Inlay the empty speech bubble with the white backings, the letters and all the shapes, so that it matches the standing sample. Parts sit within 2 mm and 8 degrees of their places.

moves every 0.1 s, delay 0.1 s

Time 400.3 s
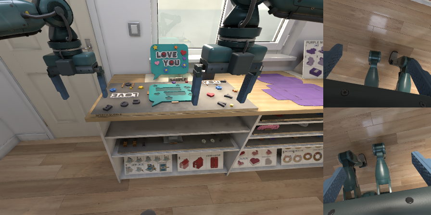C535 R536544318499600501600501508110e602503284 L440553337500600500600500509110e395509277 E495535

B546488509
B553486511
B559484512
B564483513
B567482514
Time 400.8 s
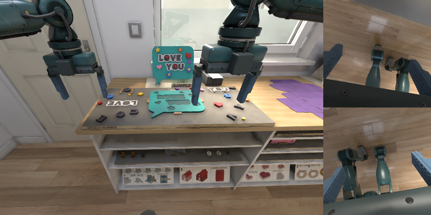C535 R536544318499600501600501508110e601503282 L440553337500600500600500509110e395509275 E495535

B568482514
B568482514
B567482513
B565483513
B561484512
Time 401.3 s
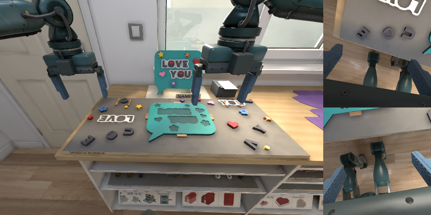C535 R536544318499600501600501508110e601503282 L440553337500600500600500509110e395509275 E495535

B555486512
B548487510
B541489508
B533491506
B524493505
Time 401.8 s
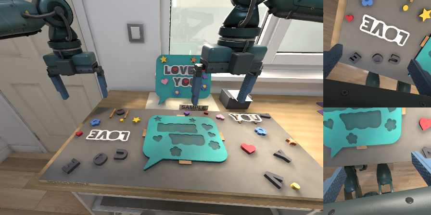C535 R536544318499600500600501508110e601503283 L440553337500600500600500509110e395509276 E495535

B514496503
hold
hold
B500500500
E491511
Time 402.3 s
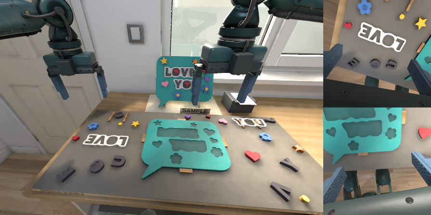C535 R536544318499600501600500508110e602503286 L440553337500600500600500509110e395509278 E495535

E472532
E455551
E453554
hold
hold
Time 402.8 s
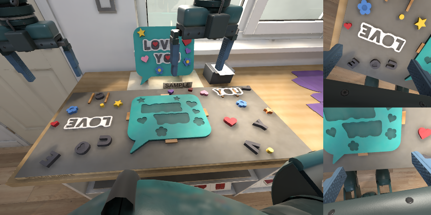C546 R520540324499600501597501524110e591499303 L423549328500600500597500525110e388505262 E486546

hold
hold
hold
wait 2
R507508506500511500460 L500506500500501500460
R515516513500523500460 L500513499500501500460
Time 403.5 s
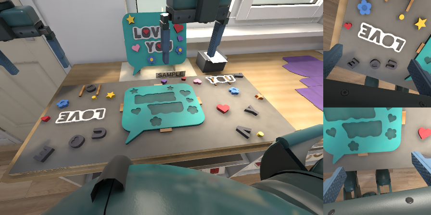C548 R517539326499600500596501528110e588498307 L419548326500600500596500528110e387504259 E484548

R523525520500535500460 L501521498500501500460
R528529524500543500460e520513494 L501525498500502500460
R531531526500547500460e520513493 L501526498500503500466
R531531526501547500460e519514493 L501526498
R531530526501547500464e516514495 L501524498500502500500
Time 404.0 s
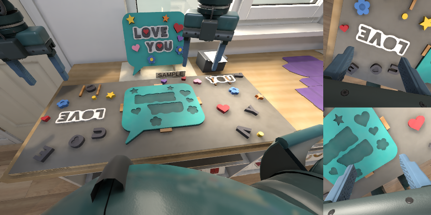C548 R529551336499600500594501465068e597504305 L420559325500600500597500525070e385508259 E484548

R531528526500548500500e514513495 L501524498500502500500
R531527526500548500500 L501522498500503500500
R531526526501548499500 L501522497
R531524527501548499500 L501520498500502500500
R530523527501547500500e508516500 L501520498500502500500
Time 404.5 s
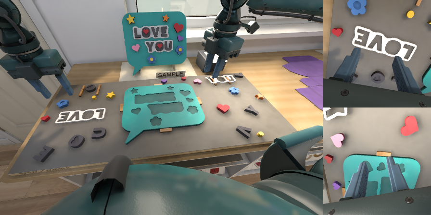C548 R546566349500600501533501406032e604512302 L420571324500600499598500521054e382513259 E484548

R531522526500547500500 L501519498500503500500
R531520526500548500500 L501517498
R530519526501548500500 L501516497500502500500
R530517527501547500500e501514504 L501515497500502500500
R531515527500547500500e498512506 L501513498500503500500
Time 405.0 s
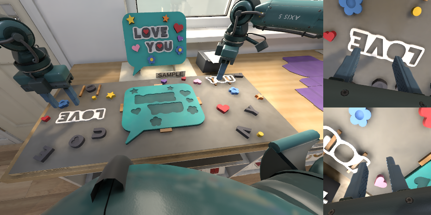C548 R562578363500600500449500414032e606518303 L421581322500600500598500517054e381517259 E484548

R530513526500547500500e495506507 L501511498
R526509523501542500500e494501506 L501509498500502500500
R522506519501535500500 L501508498500502500500e500500500
R516503513500524500500 L501506499
R509501508500514499500 L501504500
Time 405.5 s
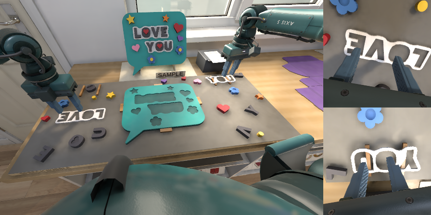C548 R577584376500600500403500475032e604522306 L421586321500600499599500513054e381519259 E484548

R503500503500506499500 L500503500
hold
hold
hold
R500500500 L500506500
L499513500
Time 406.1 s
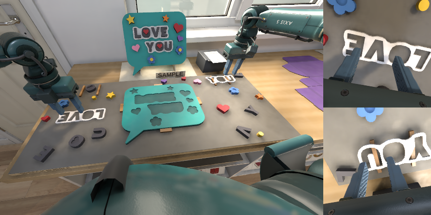C548 R579584377500600500401500488032e603522307 L421588321500600500599500513054e381519260 E484548

L500515500
L500512500
L500508500
L500505500
hold
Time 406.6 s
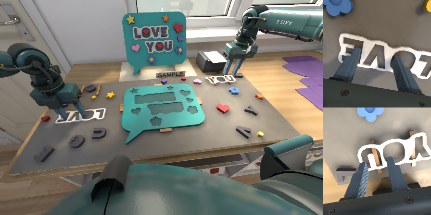C548 R579584377500600500401500488032e603522307 L421594321500600499599500513054e381522260 E484548

L500501500
hold
hold
L500500500500500500489
hold
hold
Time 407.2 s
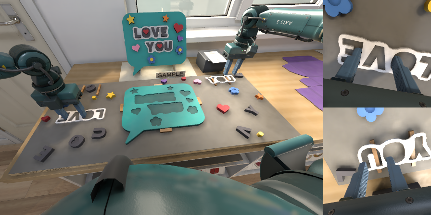C548 R579584377500600500401500488032e603522307 L421594321500600500599500513051e380522261 E484548

hold
L500495500
L500487500500500500493
L505481502500495500504
L513482504500485500500
L523487507500473500500e513488513
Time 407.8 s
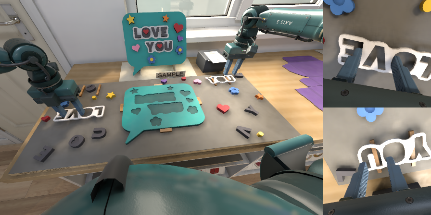C548 R579584377500600500401500488032e603522307 L422590321500600500599500516050e381520260 E484548

L532493510500463500500e519488519
L538498512500457500500e523490523
L539500513501455499500e525491523
L539500512501454499500
L539500512500454499500
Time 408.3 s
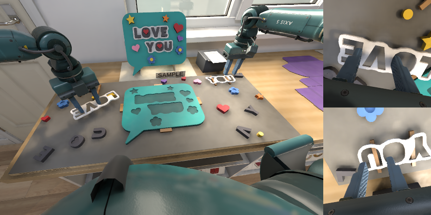C548 R579584377500600500401500488032e603522307 L438586327500600500569500572050e391515270 E484548

L539500512500454500500
L539500512500454500500
L539500512500454500500e534493518
L538500512500455499500e536492516
L538500512501455500500
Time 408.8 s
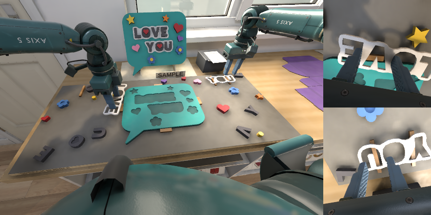C548 R579584377500600500401500488032e603522307 L459586333500600499492501600050e408512282 E484548

L538500512501454500500
L539499512500454500500
L539500512500454500500
L539500511500454500500
L538500511500454500500
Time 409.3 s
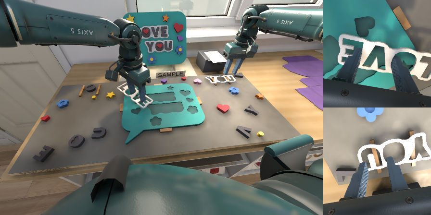C548 R579584377500600500401500488032e603522307 L479586339500600499421500562050e428510289 E484548

L536501511500458500500
L532505510501463500500
L524507508501471500500e523514505
L515508505500482500500e513513503
L507507502500491499500
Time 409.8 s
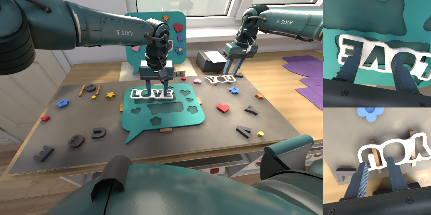C548 R579584377500600500401500488032e603522307 L497588345500600500400500496050e447514292 E484548

hold
R500500500 L500501500500499500500
hold
hold
R501507499 L500502500
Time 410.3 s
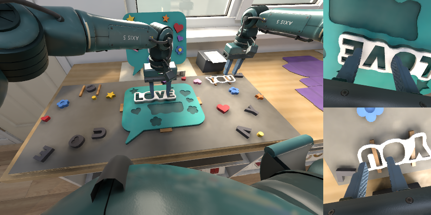C548 R579584378500600500401500488032e603522307 L498589345500600499401500487050e448516292 E484548

R501514498501500501500 L500505500500499500500
R502516499 L500507500
R501512500 L500506500
R500508500 L499505500e497508503
R500505500 L499504500e495509503
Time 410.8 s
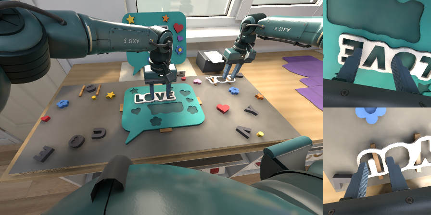C548 R580590377499600501401500488032e604524307 L498592345500600499401500486050e449518292 E484548

hold
R500501500 L500503500
L500501500
hold
R500500500500500500491 L500501500500500500510
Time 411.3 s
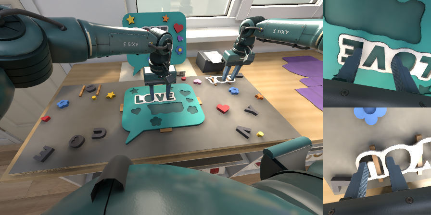C548 R580591377499600501401500488032e604524307 L498593345500600499401500487050e447520293 E484548

L500501500500500500504
hold
hold
R500498500 L500498500
R500491500500500500493 L500491500
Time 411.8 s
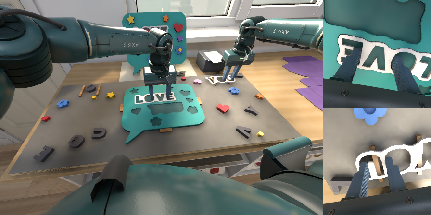C548 R580591377500600501401500488028e604524307 L498593345500600499401500487054e447520293 E484548

R498484499500500500504 L499484499500500500494
R489487493 L491484492
R478494484 L480488483
R465498476 L468493474
R455499470 L461497467500501500500
